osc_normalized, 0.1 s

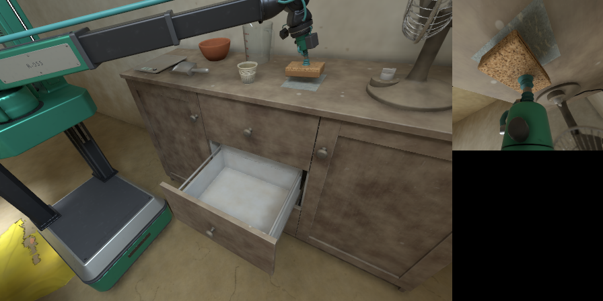R 837 596 514, 30 5 -95, 32 93 15, 0. Camera 1015 -122 773, -47 60 -64, 84 54 -11

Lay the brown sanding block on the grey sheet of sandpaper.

[-0.002, 0.012, -0.046, 0.000, 0.009, -0.001, 1.00]
